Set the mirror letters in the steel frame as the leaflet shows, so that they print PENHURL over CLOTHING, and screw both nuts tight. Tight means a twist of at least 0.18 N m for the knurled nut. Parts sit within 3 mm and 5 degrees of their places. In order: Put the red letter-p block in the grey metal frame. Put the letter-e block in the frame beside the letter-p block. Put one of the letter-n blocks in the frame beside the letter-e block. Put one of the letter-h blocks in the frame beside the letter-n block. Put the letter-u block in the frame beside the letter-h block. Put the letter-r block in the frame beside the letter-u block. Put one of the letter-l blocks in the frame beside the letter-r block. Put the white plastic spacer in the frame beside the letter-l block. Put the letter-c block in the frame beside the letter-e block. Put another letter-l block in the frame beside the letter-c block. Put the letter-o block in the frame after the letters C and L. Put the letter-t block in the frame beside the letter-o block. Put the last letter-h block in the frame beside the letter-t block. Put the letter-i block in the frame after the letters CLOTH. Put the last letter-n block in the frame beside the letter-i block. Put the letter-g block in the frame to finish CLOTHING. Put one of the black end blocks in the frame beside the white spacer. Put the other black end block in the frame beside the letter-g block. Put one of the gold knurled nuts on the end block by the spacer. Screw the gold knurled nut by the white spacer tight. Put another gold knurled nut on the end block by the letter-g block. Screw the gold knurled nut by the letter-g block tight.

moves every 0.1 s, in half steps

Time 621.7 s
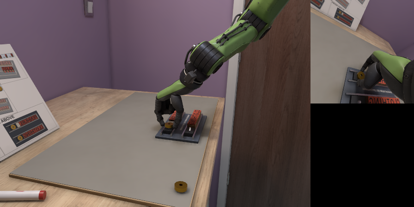C517 R510573427501600500415501552015t514526624i516568625m507544568r490540561e579500467

R502500499501402502500t501498500i499501500m500500504r500500504
R502500499502404499500m500500505r500500504
R502500499501410498500m500500502r500500503
R501500498499422498500t501505500i500496500m500500503r500500502
R500498500499448498500
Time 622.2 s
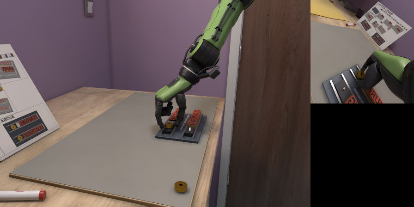C517 R511573427501600502403501475016t515525624i515569625m507543573r490540565e569477478

R500498500500472500500i500496500
R500500500500496500500t500503499i500496499
R500500500500518500500t501510497i502488496m500500497r500500498
R502500499498544501500t502518494i503481493r500500497
R502500499498568501500t502519494i503480493m500500497
